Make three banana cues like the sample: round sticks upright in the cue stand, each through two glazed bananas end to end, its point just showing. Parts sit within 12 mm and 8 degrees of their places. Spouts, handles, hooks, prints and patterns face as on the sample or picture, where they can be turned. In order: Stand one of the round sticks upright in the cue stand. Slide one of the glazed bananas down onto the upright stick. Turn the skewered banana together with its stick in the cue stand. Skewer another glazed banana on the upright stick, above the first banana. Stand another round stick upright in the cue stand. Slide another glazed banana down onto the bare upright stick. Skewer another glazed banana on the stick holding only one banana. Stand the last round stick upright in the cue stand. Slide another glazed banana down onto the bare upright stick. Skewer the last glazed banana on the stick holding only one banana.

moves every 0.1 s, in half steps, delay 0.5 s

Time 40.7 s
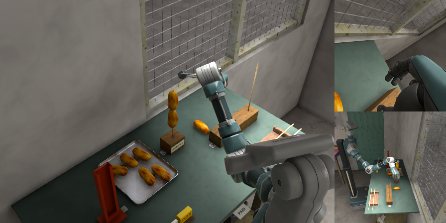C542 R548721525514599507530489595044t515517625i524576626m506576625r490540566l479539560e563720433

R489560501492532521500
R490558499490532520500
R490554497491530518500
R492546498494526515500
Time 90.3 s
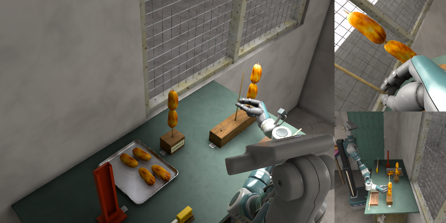C542 R575731522411497545545503589001t515537625i524553626m506554625r490541561l479540555e564743408

Rt500495500i499507500m500506500r500500501l500500501
Rt500490500i500513500m500511500r500500502l500500502
Rt500486500i500516500m500514500
R501498496t500488500i500514500m500513500r500500502l500500502
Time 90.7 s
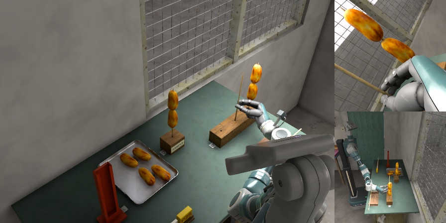C542 R575732522411497545545503589004t515535625i524554626m507555626r490541561l479540555e564743408

R505498495r500500502
R513498491r500500502l500500502
R521494485499496498500
R526492480497492495500r500499501l500499501
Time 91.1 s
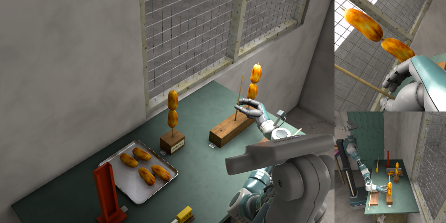C542 R575732522411497545545503589020t515528625i524564626m507564626r490541562l478540556e564743408

R526486474494486490500r500499501
R519480468492480485500l501499500
R504468462489476480500l501500501
R489460456486472477500
